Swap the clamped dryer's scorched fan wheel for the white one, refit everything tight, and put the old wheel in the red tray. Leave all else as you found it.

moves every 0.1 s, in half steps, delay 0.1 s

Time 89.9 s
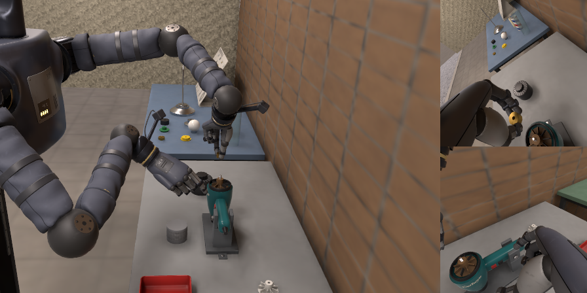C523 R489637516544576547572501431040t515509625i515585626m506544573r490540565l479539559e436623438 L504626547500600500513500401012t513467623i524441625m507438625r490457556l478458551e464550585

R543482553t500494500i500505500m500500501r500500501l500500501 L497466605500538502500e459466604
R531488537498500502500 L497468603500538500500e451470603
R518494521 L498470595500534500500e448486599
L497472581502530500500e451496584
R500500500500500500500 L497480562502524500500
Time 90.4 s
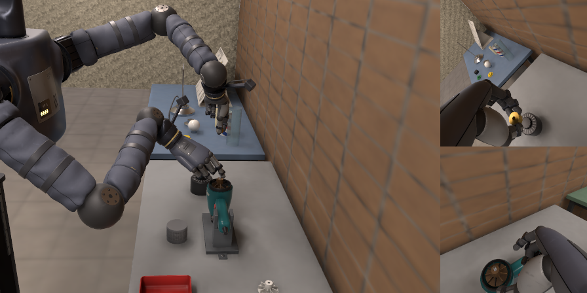C523 R498634527542579545572501431046t515505625i515589626m506544574r490540566l479539559e441620449 L503618574499600499480499402012t514467624i523441625m506438625r490457556l478458551e451544611

L500484544502516500500
L500490526500510500500
L501496510500504500500
hold
hold
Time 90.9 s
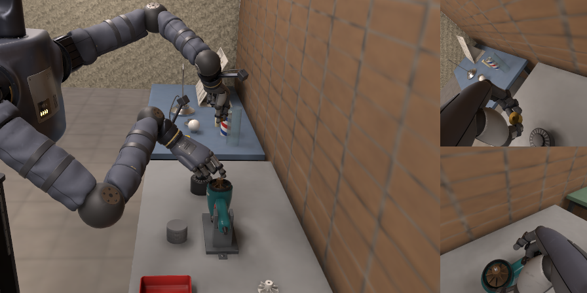C523 R498634527542579545572500431047t515504625i515589626m506544574r490540566l479539559e441620449 L503615582500600500468500405012t514467624i523441625m506438625r490457556l478458551e446544618

hold
Lt504478492m499513494
L498500500
R500500502
hold
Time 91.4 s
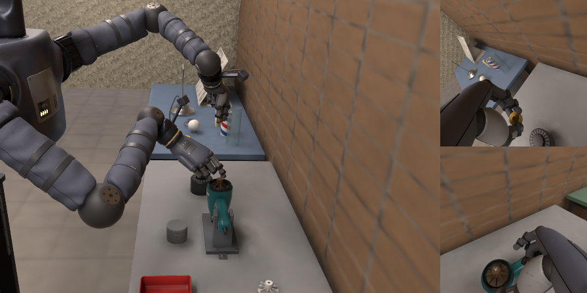C523 R498634527542579545572500431047t515504625i515589626m506544574r490540566l479539559e441620449 L503615582500600500469500405012t514467624i523441625m506438625r490457556l478458551e446544618

hold
R502502500i500501500
R511520509t500508500i500493500
R520538520t500511500i500490500
R522542524t500510500i500490500
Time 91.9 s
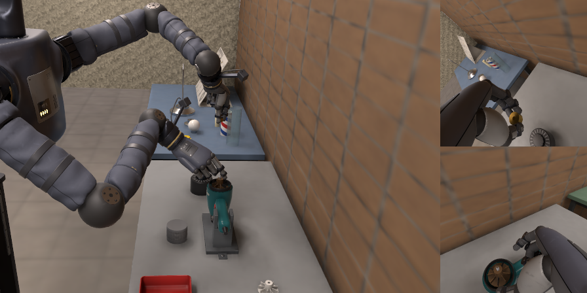C523 R500638530542579545572501431038t515510625i515583626m506544574r490540566l479539559e441621451 L503615582500600500469500405012t514467624i523441625m506438625r490457556l478458551e446544618

R520534522t500510500i500489500
R515526515t500509500i500489500
R511518509t500509500i500493500
R504510506t500501499i500495499
Rt501509498i501487497m500500498r500500498l500500499
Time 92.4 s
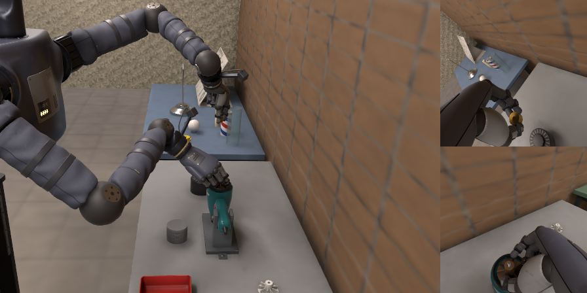C523 R504644534542579545572501431019t515523624i515570626m506544574r490540566l479539559e440622455 L503615582500600500469500405012t514467624i523441625m506438625r490457556l478458551e446544618

R500500500t500502499i500496499m500500501r499500500l501500500
Rt501511498i501491498m500500499r500500499l500500499
Rt499498501i499506501m500500501r500500501l500500501
Rt499501501i499500501
Rt499501501i499504501
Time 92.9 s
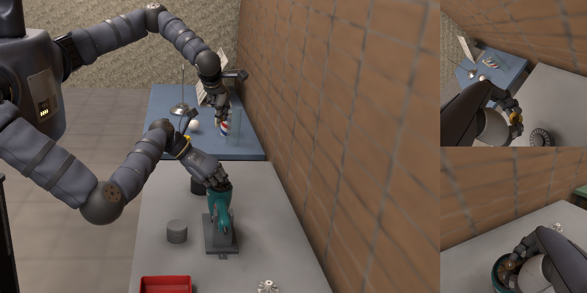C523 R504644534542579545572501431011t515528624i515565625m506543574r490540566l479539560e440622455 L503615582500600500469500405012t514467624i523441625m506438625r490457556l478458551e446544618

R500500500500498500500t501504499i501496499l500500499
Rt500504500i500496500l501500500
R500500500500502500500t500503501i500497501e504494500
Rt500499501i499503501
Rt500503499i500497499
Rt501508497i501492497m500500497r500500497l500500498
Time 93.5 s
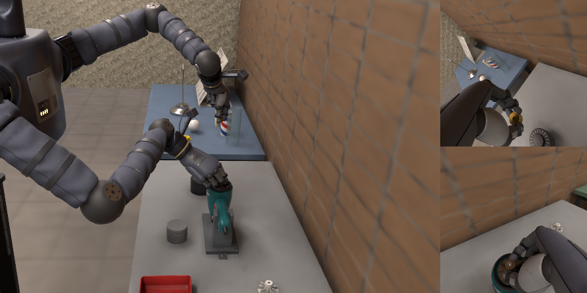C523 R504644534543579545572501431007t515531625i515563626m506543574r490540566l479539560e440621455 L503615582500600500469500405012t514467624i523441625m506438625r490457556l478458551e446544618

R500494498t501510497i502489497
R500478498t500508498i501492498m500500497r500500497l500500497
R500460498m500500497r500500497
R498442500t501509498m500500497r500500497l501501498
R498442500m500500497r500500497l501501498
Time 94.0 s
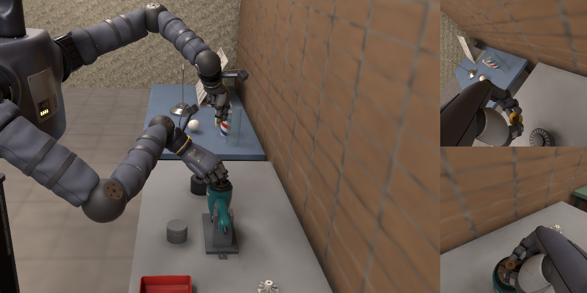C523 R504639534543579545572501430005t515532624i516561625m506544570r490540562l479539556e442619455 L503615582500600500469500405012t514467624i523441625m506438625r490457556l478458551e446544618

R500464500
R500488500i501492498m500500497r500501497l500500498
Rm500500497l500500498
Rm500500497r500501498l500500498
R497496494i502490497m500501497r499501498l500501498e505494494
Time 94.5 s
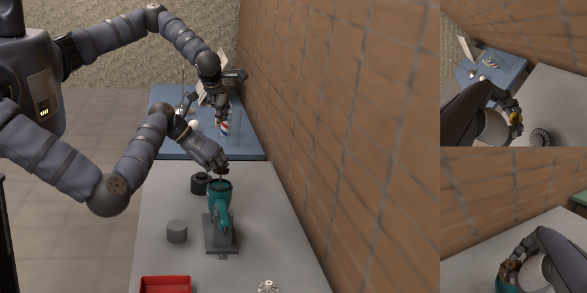C523 R504632533543579545572501430004t515533624i515561625m506544565r490541558l479540553e443618456 L503615582500600500469500405012t514467624i523441625m506438625r490457556l478458551e446544618

R492480477498506500500t501509498e507490485
R486464453498512502500r500501499e504492476
R478458430498516502500t501510497i501490497r500501499l500501499e501496464
R470466412496520502500t501512496i501488496e496500452
R468482402496522504500t502513496i502487496e489506447
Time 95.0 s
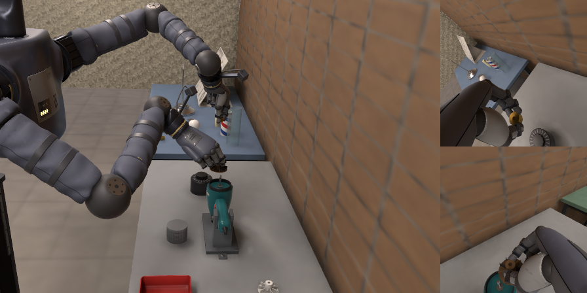C523 R501625522546580540565500424004t515533624i516561625m506545563r490542556l478542551e444616448 L503615582500600500469500405012t514467624i523441625m506438625r490457556l478458551e446544618

R467500400496522504500t502513496i502486495e481512441
R470518402496522504500r500501500e482502431
R470534406496522504500e497466412
R472546408498520504500e494460410
R474552410498520504500e475486422
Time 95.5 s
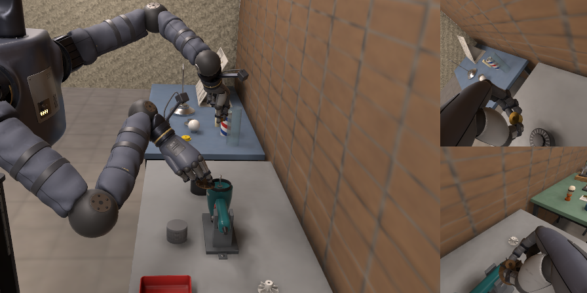C523 R493629496550582528549500413004t515533624i515561625m506545563r490543556l478542551e441612428 L503615582500600500469500405012t514467624i523441625m506438625r490457556l478458551e446544618

R473556414499518506500e458510435 Lt504478492
R471556416498518504500e451516440
R473556416498518504500e449514442
R473556414496518504500e447510444
R473556414498518504500e445508446
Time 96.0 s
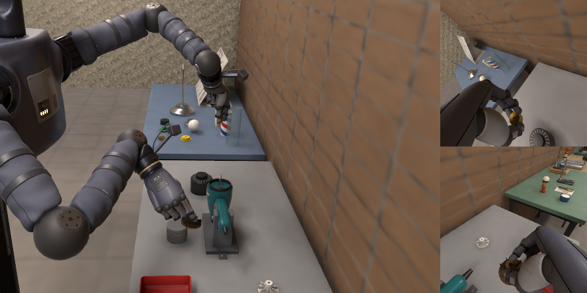C523 R486644473551584519534500406004t515533624i515561625m506545563r490543556l478542551e428615411 L503615582500600500469500405012t516467624i523441625m506439625r490457556l478458551e446544618

R473556416498518504500e445504448
R475554416498518504500e446500452
R475552420498518504500e450496458
R478544432498516504500 L500500500
R484532449500512502500
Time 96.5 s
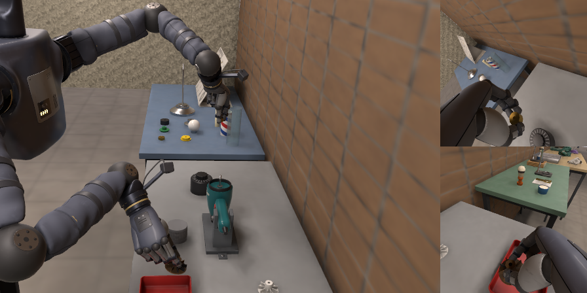C523 R479658450550586509518500402004t515533624i515561625m506545563r490543556l478542551e414615399 L503615582500600500469500405012t516467624i523441625m506439625r490457556l478458551e446544618

R492516475
hold
hold
Lt501478492i498510496m500511495
R500500500
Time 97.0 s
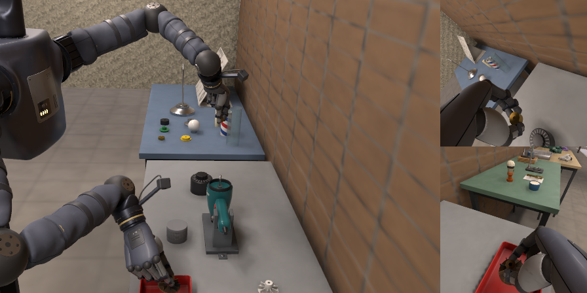C523 R477661445550586508514500401004t515533624i515561625m506545563r490543556l478542551e412615397 L503615582500600500469500405012t516467624i523441625m506439625r490457556l478458551e446544618

R500510500
R498538500
R498560500
R498560502e495516510
R498548502e499510508
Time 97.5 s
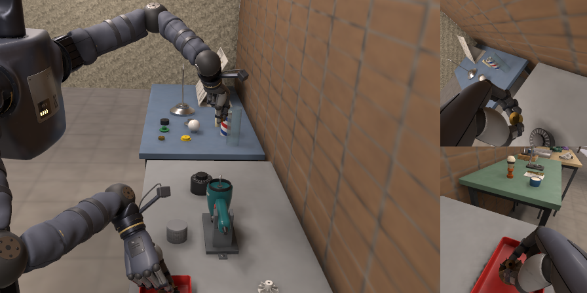C523 R477670445550587507514500401004t515533624i515561625m506545563r490543556l478542551e410618399 L503615582500600500469500405013t515467624i523441625m507439625r490457556l478458551e446544618

R500534500
R498522500
R498510500
Ri502488496
Rt501510497i501491497
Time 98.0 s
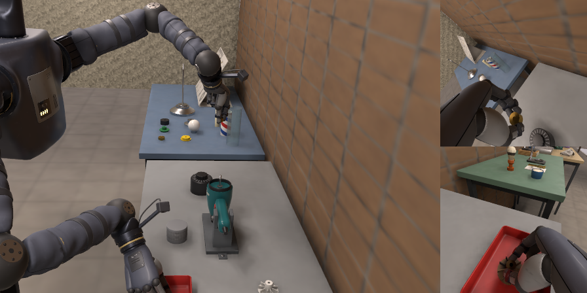C523 R477677445550586507514500401004t515533624i516560625m506545563r490543556l478542551e410620400 L503615582500600500469500405013t515467624i523441624m507439625r490457556l478458551e446544618

Rt501511497i501489497
Rt501507498i501493498
R500502500500498500500t500502500i500498500
Rt500499500i500501500
Rt500498500i500502500
R500500500500502502500t500497500i500503500
R500496500t500494500i500505500m500500501r500499501l500500501
R502486500t500486500i500514500m500499505r500498504l500498504
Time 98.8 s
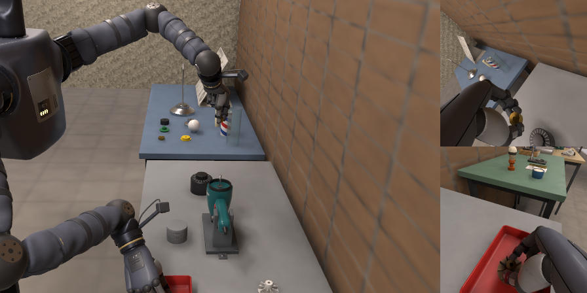C523 R477677445549587508515500401009t515530624i516564625m506545563r490543556l478542551e410620400 L503615582500600500469500405013t515467624i523441624m507439625r490457556l478458551e446544618

R500466500t500480500i500521500m500499504r500499503l500499503
R506446501500500498500t500480500i500520500m500499507r500498506l500499504
R529438508499496494500m500500506r500500504l500500503e522480496
R554444516501494492500i500505500m500500506r500500504l500500503
R576472522503492488500r500500502
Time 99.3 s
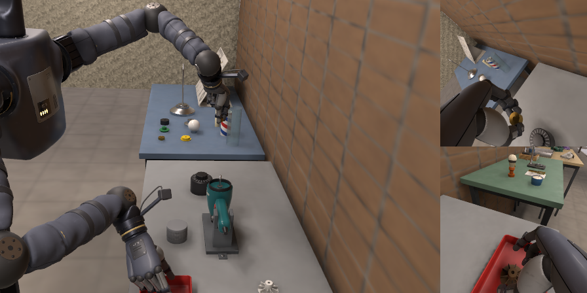C523 R481665447551585508516500401045t515506625i515588626m506543572r490541563l478540556e414616400 L503615582500600500469500405013t515467624i523441624m507439625r490457556l478458551e446544618

R589498527503492486500t500499500r500500502l501500502
R595508528503490484500r500499502l501499502e539506535 Lt501477491i499509496
R595510528503490484500e539502537
R595510528505490484500e537502539
R589510527505490486500e533504539
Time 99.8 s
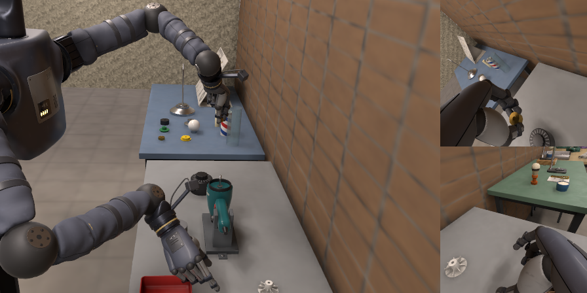C523 R505664454561578515524500403047t515504625i515589626m506544574r490540566l479540559e424617409 L503615582500600500469500405012t515467624i524441624m507439625r490457556l478458551e446544618

R574508522503492488500e529504534
R560506517503494490500e522504528
R543506514503496492500e516502523
R529504510501496494500
hold
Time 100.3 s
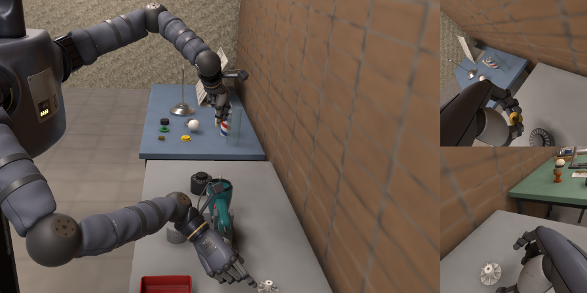C523 R522666459567571521530501404047t515504625i515589626m506544574r490540566l479539559e430618416 L503615582500600500469500405012t514467624i524441624m507438625r490457556l478458551e446544618

R502500502
hold
hold
R522520504t500505500i500495500
R543542510t500511500i500489500
R547546514t500511500i500489500
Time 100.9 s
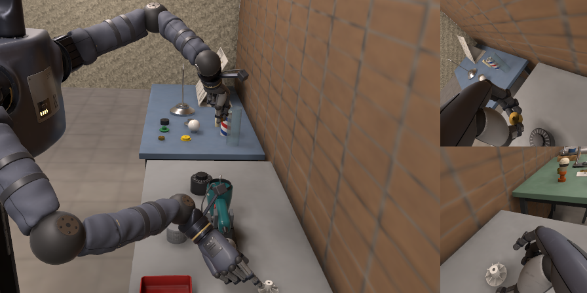C523 R526669460567571522530500405042t515507625i515586626m506544574r490540566l479539559e432619421 L503615582500600500469500405012t514467624i524441624m507438625r490457556l478458551e446544618

R539538511t500510500i500489500
R529528508t500509500i500490500
R518520504t500509500i500494500
R510510501t500500499i500497499
R504502502t500505499i500491498m500500499r500500499l500500499
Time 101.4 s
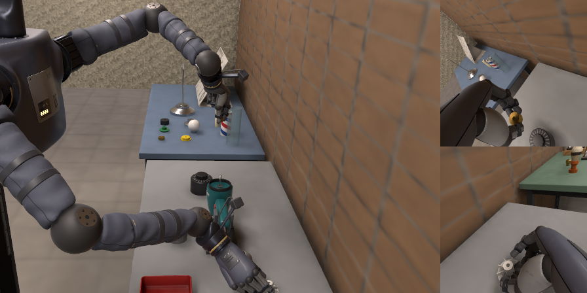C523 R535678463567571522531500405019t515523625i515571626m506544574r490540566l479539559e435621429 L503615582500600500469500405012t514467624i524441624m507438625r490457556l478458551e446544618

Rt500501500i500498500m500500501r500500501l500500501
Rt500507499i500495499m500500499r500500499l501500500
Rt500502501i500499501m500500501r500500501l500500501
Rt500509500i500497500
Rt500508501i500498501
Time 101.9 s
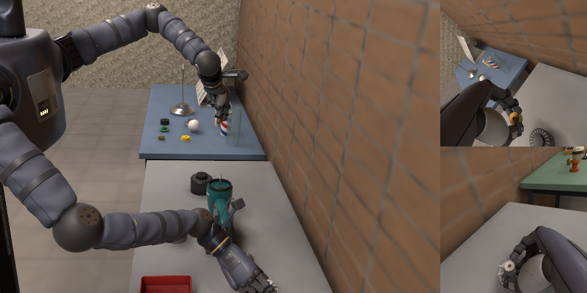C523 R535677463567571522530500405012t515527624i516565625m507543574r490540566l479539559e435621430 L503615582500600500469500405012t514467624i524441624m507438625r490457556l478458551e446544618

Rt500505500i500496500 Lt503477491i498508497
Rt500503500i500496500
Rt500503499i500497499
Rt501508497i501494498m500500497r500500498l501500498
Rt501511496i501491497r500500497
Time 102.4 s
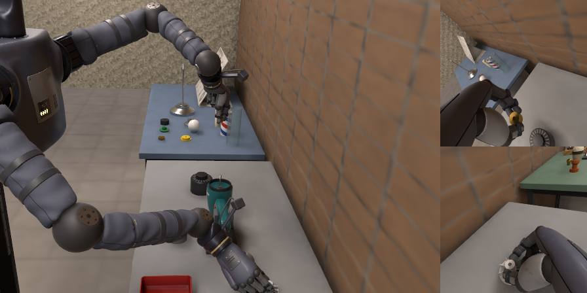C523 R535677463567571522530500405004t515533625i515562625m507543574r490540566l478539560e435621430 L503615582500600500469500405013t515467624i523440624m507438625r490457556l478458551e446544618

R500498500m500500497r500500497l501500497
R500486500i501491497m500500497r500500497e505490492
R500470500i502490497m500500497r500500497l501500498
R500454498m500500497r500500497l500500498
R500450500m500500497r500500497l500500498
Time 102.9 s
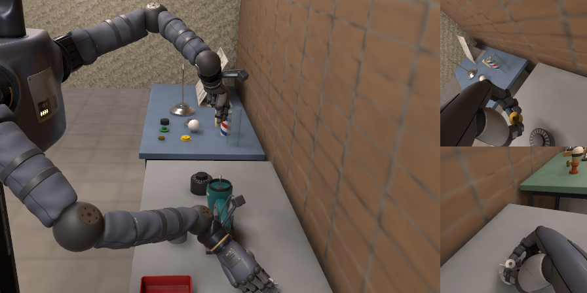C523 R535674463567571522530500405003t515534624i516562625m507544569r490540562l479540556e436619427 L503615582500600500469500405013t515467624i523440624m507438625r490457556l478458551e446544618

R500464500
Rm500500497r500501497l500501498
hold
Rm500500497l500501498
Rm500501498r499501499l500501498
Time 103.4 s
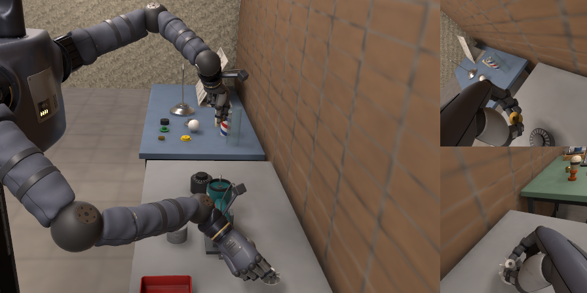C523 R535668463567571522530500405003t515535624i516562625m507544564r491541557l479541552e436617425 L503615582500600500469500405013t515467624i523440624m507438625r490457556l478458551e446544618

hold
R495492510500498500500
R486476529500494500500r500501499
R478458550500490500500e505490494
R471444565500486500500e510486495
R468438575500484500500e510486499
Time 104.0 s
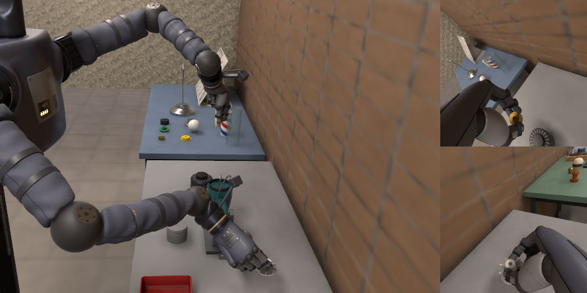C523 R532661470566571525536500407003t515535624i516562625m507545563r490542556l478541551e437616425 L503615582500600500469500405013t515467624i523440624m507438625r490457556l478458551e446544618

R467440579500482500500t501510497i501489496m500500499r500501499e511488507
R467440579500482500500t501511497e513488511
R467440581500482500500t501512497i501488496e515490517
R465446583500482500500e518490523
R465448585500482500500e518490529
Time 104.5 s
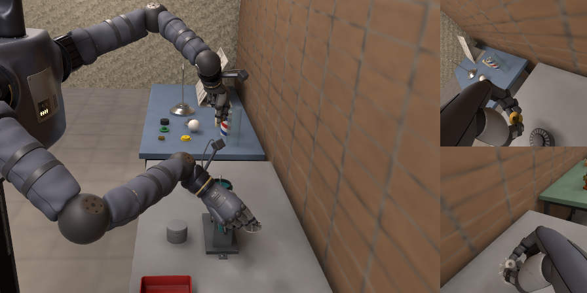C523 R522645492561571535550500413003t515534624i515561625m507545562r490543556l478541551e441613428 L503615582500600500469500405013t515467624i523440624m507438625r490457556l478458551e446544618

R463452587500482500500e519492535
R461458588500482500500e519492540
R461462590500482500500e518494545
R462466592502482500500e518494551
R462476592500482500500e515496553
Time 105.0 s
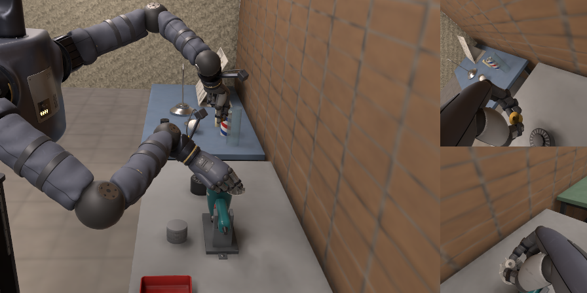C523 R512634516554571545564500423003t515535624i515561625m507545562r490543556l478541551e446611440 L503615582500600500469500405013t515467624i523440624m507438625r490457556l478458551e446544618

R461486588500484500500e511498553
R470498569500488500500e506502544
R481514542500492500500
R492520519
R498512504502498500500
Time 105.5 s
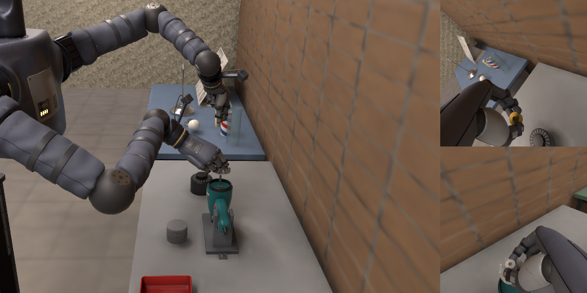C523 R504633534549571550572500430003t515535624i515561625m507545562r490543556l478541551e447612449 L503615582500600500469500405013t515467624i523440624m507438625r490457556l478458551e446544618

hold
hold
hold
R500504500
R500508498 Li499508498m499512494
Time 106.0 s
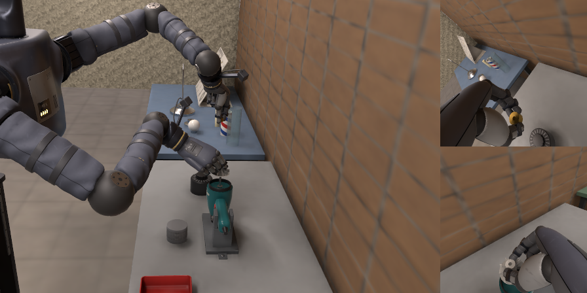C523 R504634534549571551572500431003t515535624i515561625m507545562r490543556l478541551e446612449 L503615582500600500469500405013t515467624i523440624m507438625r490457556l478458551e446544618

R500508498
R500508498
R498508500
R498508500
R500504500
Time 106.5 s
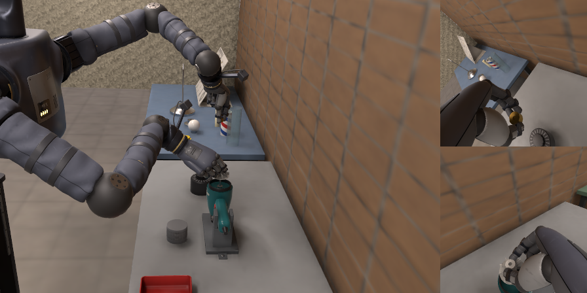C523 R504637534549571551572500431003t515535624i515561625m507545562r490543556l478541551e446614449 L503615582500600500469500405013t515467624i524440625m507438625r490457556l478458551e446544618

hold
hold
hold
R500518500
R500536500
R498540500e492510501
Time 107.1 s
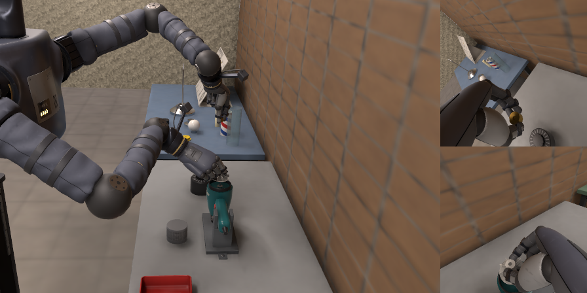C523 R504641534549571551572500431003t515535624i515561625m507545562r490543556l478541551e444615449 L503615582500600500469500405013t515467624i524440625m507438625r490457556l478458551e446544618

R500530498
R500518498
hold
hold
Rt501507498i501494498
Rt499500500i500499500
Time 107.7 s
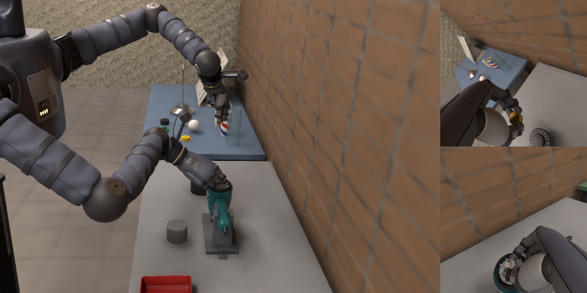C523 R504645534549570551572500431004t515534624i515562625m507545562r490543556l478541551e444616449 L503615582500600500469500405013t515467624i524440625m507438625r490457556l478458551e446544618

Rt500498500i500501500
R500500500t500497500i500503500 L500500496500498500500
R500498500t500497500i500504500 L502508474500492500500
R498490498t500491500i500509500m500500502r500499502l500499501 L503518446500484500500
R489472487t500483500i500517500m500499507r500498506l501497503 L503526417500474500500
R476454472t500477500i500522500m500499509r500499504l501498505 L504532401500468500500e556514407
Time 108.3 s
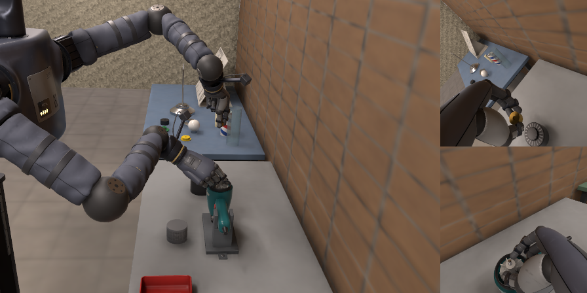C523 R503642533549571551572500431020t515523625i515573625m507544565r490541558l478540552e444616448 L504618572500600500480500402013t515467624i524440625m507438625r490457556l478458551e453546608

R454448456t500474500i500525500m499499507e502488456 L503534393500466500500e553520397
R433454441498502500500i500515500m499500505r500499505l500500502e495492444 L501534394500466500500e547528396
R418478437498502502500l500500502e481504441 L501534396500466500500e539536396
R410504437496500504500r500499504e471516440 L502534400500468500500e529530391
R410526437496500504500r500500502l500500502e463522443 L503540411500468500500e519526398
